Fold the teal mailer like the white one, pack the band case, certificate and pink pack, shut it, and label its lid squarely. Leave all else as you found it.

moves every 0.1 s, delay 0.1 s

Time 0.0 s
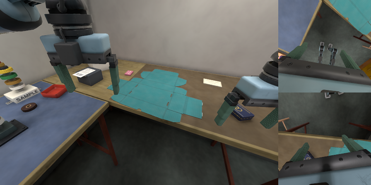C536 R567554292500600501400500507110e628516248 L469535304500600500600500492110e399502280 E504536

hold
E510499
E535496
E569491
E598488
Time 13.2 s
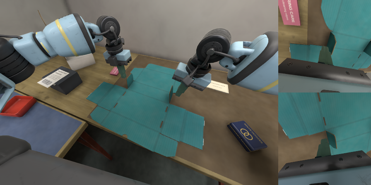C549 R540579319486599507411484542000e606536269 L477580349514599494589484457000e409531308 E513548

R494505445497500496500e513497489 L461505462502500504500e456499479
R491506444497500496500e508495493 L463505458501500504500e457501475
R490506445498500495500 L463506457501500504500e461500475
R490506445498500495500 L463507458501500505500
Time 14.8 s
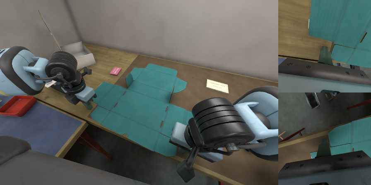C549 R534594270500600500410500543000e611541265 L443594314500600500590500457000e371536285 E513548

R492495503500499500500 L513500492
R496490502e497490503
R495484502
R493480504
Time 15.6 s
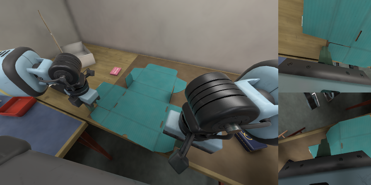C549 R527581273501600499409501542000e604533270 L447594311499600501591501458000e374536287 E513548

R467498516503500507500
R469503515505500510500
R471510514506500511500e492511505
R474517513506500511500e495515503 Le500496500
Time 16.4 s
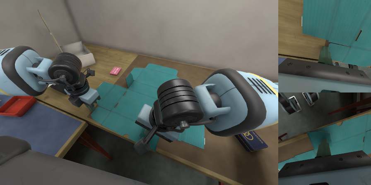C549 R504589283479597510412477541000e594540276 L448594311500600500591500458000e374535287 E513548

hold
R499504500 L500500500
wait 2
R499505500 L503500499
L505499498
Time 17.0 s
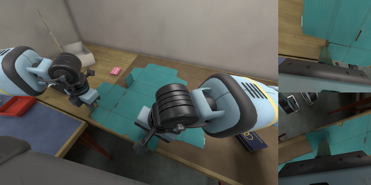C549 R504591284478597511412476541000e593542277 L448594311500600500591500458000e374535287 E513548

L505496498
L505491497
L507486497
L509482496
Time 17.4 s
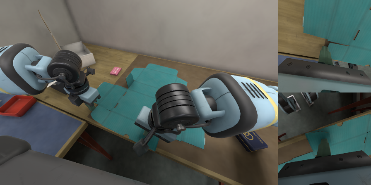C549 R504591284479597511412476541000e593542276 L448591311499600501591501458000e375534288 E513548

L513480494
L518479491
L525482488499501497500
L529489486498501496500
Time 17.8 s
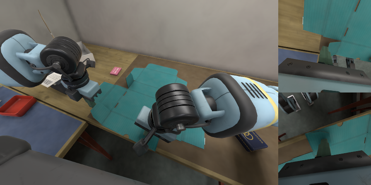C549 R504591284479597511412476541000e593542277 L453581309499600501591501458000e377531290 E513548

L531497486496500493500
L531501487495500490500e510501508
R500505500 L529509487495500489500e505504505
L526517488495500489500
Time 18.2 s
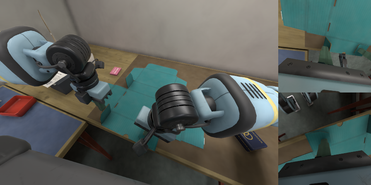C549 R504591284478597511412476541000e593543277 L466580302510599495590489458000e383530295 E513548

L521523491496500491500
L516524493497500494500
L509519496499500497500
R501502499 L503511499
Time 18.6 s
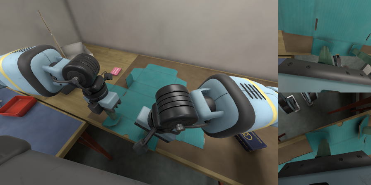C549 R504591284478597511412476541000e593543277 L475590298521597490588476459000e385536297 E513548

R506489497499500498500 L494492503501500501500
R515473492498500496500 L485474507502500504500
R530468486497500495500 L471468513502500505500
R543475482497500495500 L460475521502500505500
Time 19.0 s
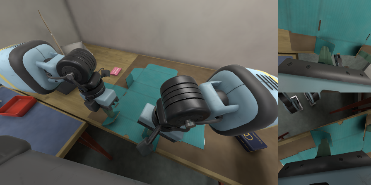C549 R509584282482598509411480541000e595539276 L471584300518598492589480458000e384535296 E513548

R552488487498500495500 L457488532502500505500e478494481
R557500495497500495500e545498466 L461500541502500505500e485498488
R560505504497500495500 L467505548502500505500e493501494
R560506509497500495500 L470507552502500505500e501501501
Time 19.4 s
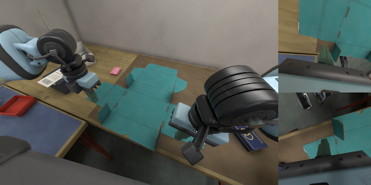C549 R532579278489599505410487542000e611535265 L453580315512599495590487458000e376532289 E513548

R559508510497500495500 L471508553502500506500
R557509510497500494500 L473509551503500506500
R549519509497500494500 L477520544503500505500
R539529507498500495500 L481530535503500505500
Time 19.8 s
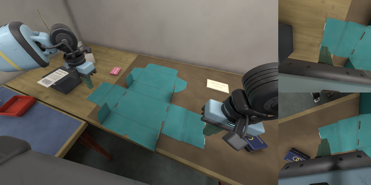C549 R557583282496600502409496542000e626536248 L441583338504600498591496458000e377532290 E513548

R522525505499500497500 L489526520
R507515502 L497516507
R500510500 L500511501
R499508499e500500500 L501509500
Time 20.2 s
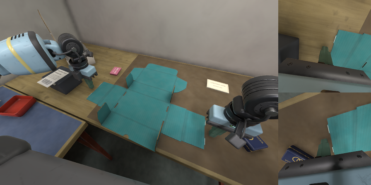C549 R565593284500600500409500542000e630541242 L437593345501600500591499458000e379536292 E513548

R500505500 L501505500
hold
hold
R494502505 L509501496500499500500
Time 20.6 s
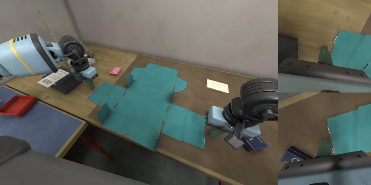C549 R565593284500600500409499542000e630541242 L437594345500600500591500458000e379536292 E513548

R488500509499499499500 L516499492
R490496509500499500500 L513495494
R495491504 L505491498
R496486502 L505486497e503491502
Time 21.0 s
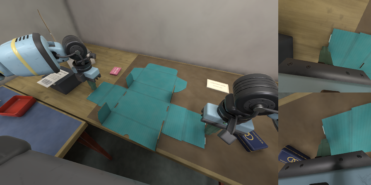C549 R562592286501600499409501542000e627540246 L440593343500600501591501459000e381536293 E513548

R494483502 L507483497
R490481504 L510482496
R487481506 L513482494
R483481508 L517482492
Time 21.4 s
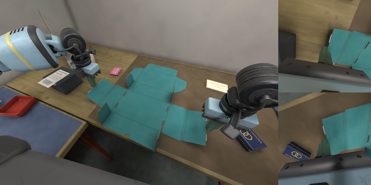C549 R560586287501600499409501542000e626538248 L442586342499600501591501459000e381533294 E513548

R479483510 L521484490
R474488512 L525490489
R472494514 L528496488
R472500514 L528501488
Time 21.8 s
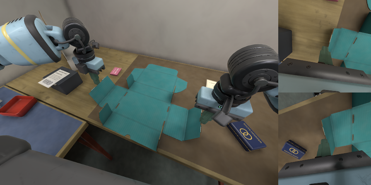C549 R552579291501600499409501541000e621534256 L451579338500600501591501459000e385531297 E513548

R474503512 L528505487
R476507511e481501518 L526510487
R479509510e484500515 L523514489e514501507
R484510508 L517514493
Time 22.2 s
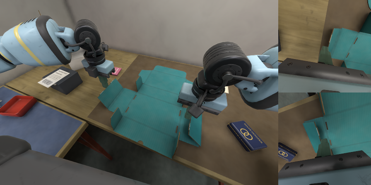C549 R540580296500600500409500541000e612534265 L462580333500600500591500459000e390530300 E513548

R492507504 L509507496500500500500
R505498497 L495498502
R519489491 L482489508
R526488488 L474487512
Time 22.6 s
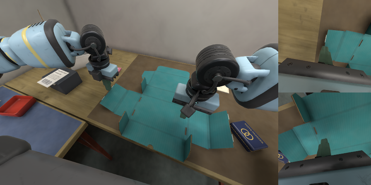C549 R540581296500600500409500542000e609534266 L463581333500600500591500459000e393530301 E513548

R527494487 L473493512
R522506489 L478507510
R515518493 L485519507
R504527499 L496527503
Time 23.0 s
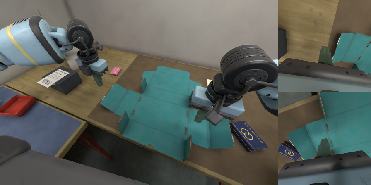C549 R550581292500600500409500541000e618534258 L452581337500600500591500459000e386530297 E513548

R495528503 L505529498
R491524504 L509524496
R492516504 L508515496
R493508503 L507507496e503499502
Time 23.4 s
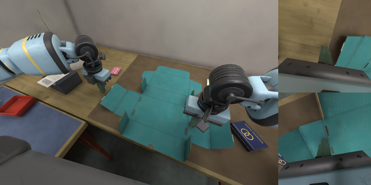C549 R548592293500600500409500542000e618540258 L454592336500600500591500458000e387535298 E513548

R494501503 L507501497
R496495502 L504494499
R497490501 L502490499
R496484501e496488504 L503484498
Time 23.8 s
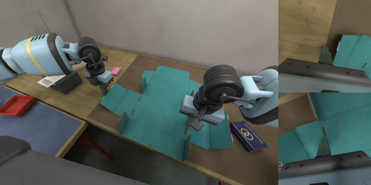C549 R546591294500600500409500542000e616541260 L456592335500600500591500458000e388535299 E513548

R495481502 L505481498
R492479504 L508479496
R488478506 L512479494
R484479507 L516479493
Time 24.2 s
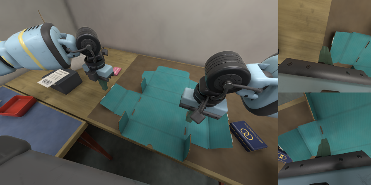C549 R543583295500600500409500542000e614536262 L459583334500600500591500458000e389532299 E513548

R482482508 L518482492
R480486510 L520486491
R480490510 L520490491
R488494506 L513495494
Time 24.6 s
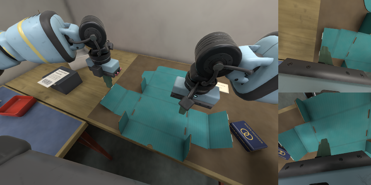C549 R535576299500600500409500541000e607532268 L467576330500600500591500459000e395528302 E513548

R496498502
hold
hold
R508501496500500501500 L493498503
R517501492499500503500 L486496507
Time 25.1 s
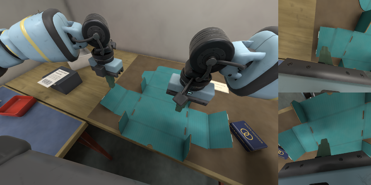C549 R533575300500600500409500542000e604531271 L470575329500600500591500459000e397527303 E513548

R525501487498499504500 L480492509
R529502483497499505500 L477487511
R522503476497500505500e528504474 L480480509e488490493
R512505470497500505500 L488475505500498500540e495487495
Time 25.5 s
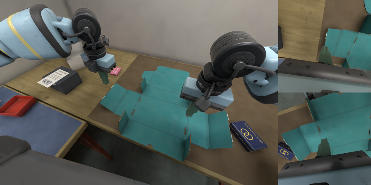C549 R543575295494600497409496541000e614534262 L462572333500600500591500459000e392527300 E513548

R498505468497500505500 L503474498498487499540e504487500
R486506470497499505500 L517477492495475499540e513487505
R480507471497499505500 L527486487494469499540
R478507472497500505500 L532495485495468498540
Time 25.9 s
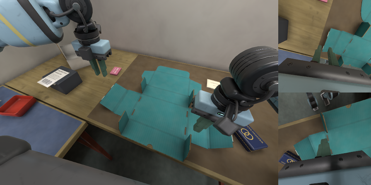C549 R543577281487599493409491541000e621536256 L462561333502600497597498477029e393521300 E513548

R478507471497500505500 L533501484495468498540
R478506471497500505500 L533502484495468498535
R477507472497500505500 L533503483495468498500
R475507475498499505500e490505510 L533505483495468498500e514495505
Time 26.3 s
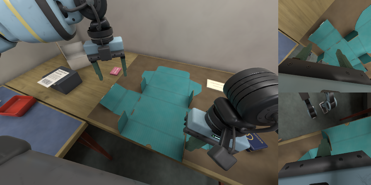C549 R533580268480597489410486541000e619539257 L476560326507599491596495526087e401519304 E513548

R471508483e482503518 L531510484494467498500e513497504
R468507494 L527516487494468498500e510501504
R467507506 L520526491495468498500e503508503
R469506515 L514532494496469498500
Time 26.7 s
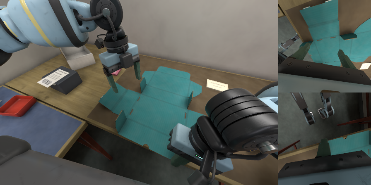C549 R521584261476596487410483540000e611541265 L490565319515598489573497568093e407519306 E513548

R475505515 L509536496496476498500
R483502511 L505536498497484498500
R491501506 L504536498499492499500
L504535498
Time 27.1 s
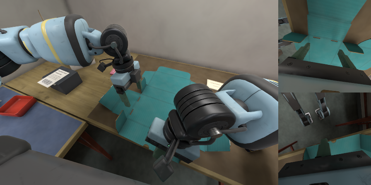C549 R510586266476596486410483540000e600543272 L494580317521597490543500590093e407525307 E513548

L503527499
L501519500500500500500
L500516500e502505501
L500516500e502504501
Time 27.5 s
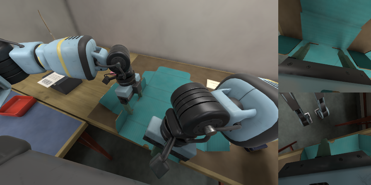C549 R509586267475596487410483540000e600543273 L496592316522597490541500591093e407532308 E513548

L500513500
hold
hold
hold
hold
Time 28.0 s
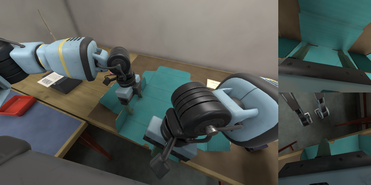C549 R509585267475596487410482540000e600543273 L496592317522597490541500591093e408531308 E513548

R501500502
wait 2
R500501502
hold
R501498501
R504486500501500498500
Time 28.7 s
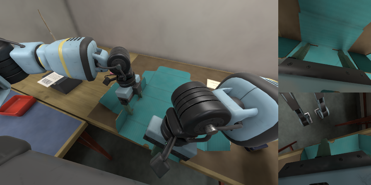C549 R510585267475596487410483540000e600543273 L496592317522597490541500591093e408531308 E513548

R509473498502501496500
R520463499503501494500e507467495
R533461501503500492500e517466488
R547476506504500491500e528479479
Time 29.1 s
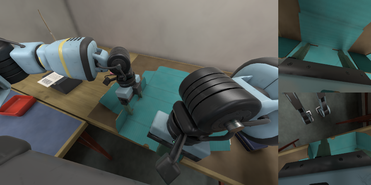C549 R514575266481598490410486541000e601534273 L496593317522597490541500591093e408531308 E513548

R556495510504500491500e537494471
R560503513504500492500e538499465
R560505513503500492500
R561505513502501493500
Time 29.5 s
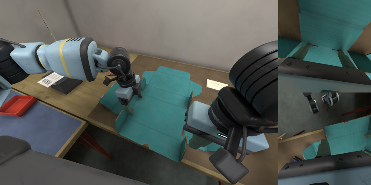C549 R537569270493600497409495540000e616529261 L496593317522597490541500591093e408531308 E513548

R561506513502500496500
R561506514501500498500
R558509514e524508455
R541520515e514508470
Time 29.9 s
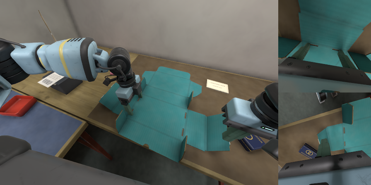C549 R563572275499600500409499541000e631533241 L496593317522597490541500591093e408531308 E513548

R521533516
R499540516
R483539514
R477530512
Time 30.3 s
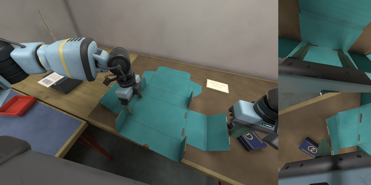C549 R573584281500600500409500541000e634539234 L496593317522597490541500591093e408531309 E513548

R476528511
R483515510
R489501506
R494494504
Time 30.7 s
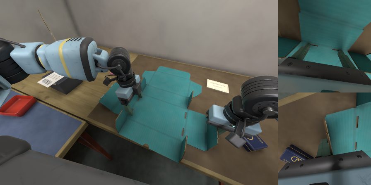C549 R565593285500600500409500541000e629543243 L496593317522597490541500591093e408531308 E513548

R496490503500500500500
R495485503
R493481505e496488507
R489478506
